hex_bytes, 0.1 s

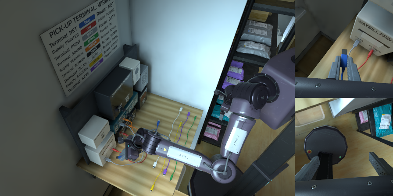R 510 1000 817, 13 99 10, 61 -16 77, 110. L -124 933 471, -55 83 -5, -8 0 100, 14. Base. Camera 1110, 0 73 69, 100 0 0

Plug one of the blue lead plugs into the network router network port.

8008008008008008000008618427A57848068BCFFF800800800
